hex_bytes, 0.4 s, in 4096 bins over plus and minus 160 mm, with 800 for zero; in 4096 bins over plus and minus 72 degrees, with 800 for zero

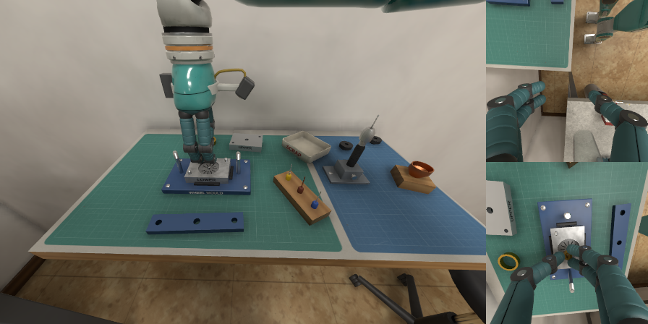R -68 183 241, 0 100 -5, -4 -5 -100, 3, tips 0 -12 145, 12 8 147, -12 8 147. L -308 109 103, 1 100 0, -2 0 -100, 65, tips 0 42 145, 12 -41 147, -12 -41 147. Base. Head 0 40. Camera 240, 0 64 76, 100 0 0

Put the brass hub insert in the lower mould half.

7FF80E8237F97FB7FBFFF800800800800800800800800800800800800800800800792800800800800800800800800800800800800800800
